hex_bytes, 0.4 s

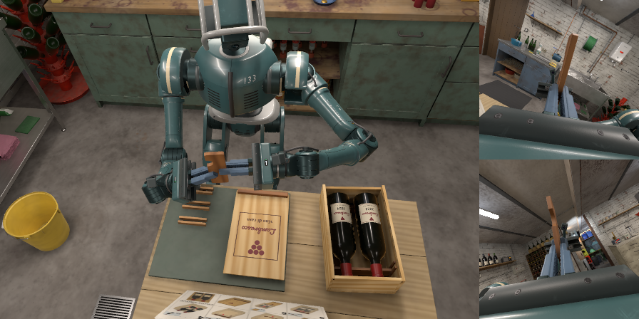R -112 757 553, 85 -52 -10, 4 24 -97, 7. L -81 740 550, -100 0 -3, -3 -24 97, 7. Base. Camera 1158, -4 79 61, 100 5 0

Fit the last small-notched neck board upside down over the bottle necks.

800800800800800800B78800800800800800800FFE800800800
